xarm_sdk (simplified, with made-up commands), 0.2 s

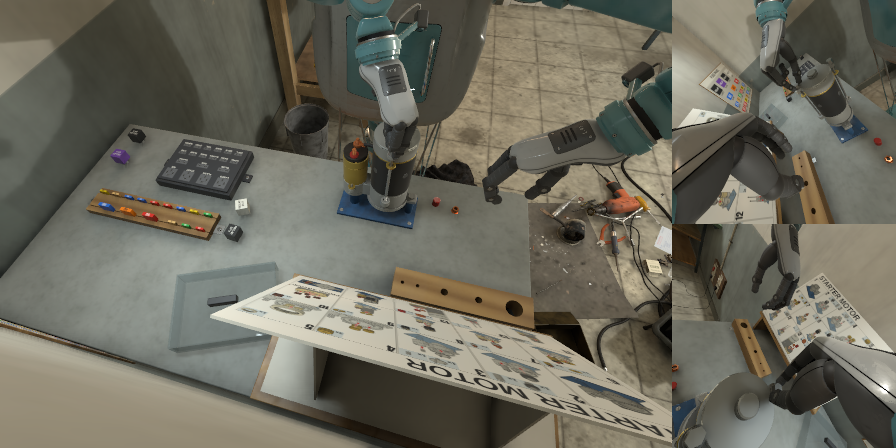R 436 58 254, 1 1 -100, 86 51 1, 2, tips 15 35 124, 15 59 127, 7 44 66. L 495 250 262, 0 0 -100, -24 97 0, 36, tips 15 -21 124, 24 -72 125, 6 -72 125. Base. Camera 847 83 668, -49 -16 -85, -26 97 -4
right.set_servo_cartesian([435.7, 58.2, 253.6, 179.1, -0.2, 120.4])
right.set_gripper_position(15)
right.move_thumb(14.9, 34.8, 124.2)
right.move_index(15.5, 59.4, 126.6)
right.move_middle(6.6, 43.7, 65.6)
left.set_servo_cartesian([495.4, 249.7, 262.3, 179.9, 0.2, -166.2])
left.set_gripper_position(320)
left.move_thumb(15.4, -21.1, 124.1)
left.move_index(23.6, -72.5, 125.5)
left.move_middle(6.5, -72.0, 125.4)
base.move(0.0, 0.0, 0.0)

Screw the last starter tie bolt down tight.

right.set_servo_cartesian([435.5, 57.3, 252.6, 179.1, -0.2, 143.4])
right.set_gripper_position(36)
right.move_thumb(14.9, 32.8, 124.2)
right.move_index(15.5, 61.4, 126.6)
right.move_middle(6.6, 43.8, 66.1)
left.set_servo_cartesian([495.5, 249.3, 262.3, 179.8, 0.2, -166.2])
left.set_gripper_position(322)
left.move_thumb(15.6, -20.8, 124.1)
left.move_index(23.4, -72.4, 125.5)
left.move_middle(6.5, -72.2, 125.4)
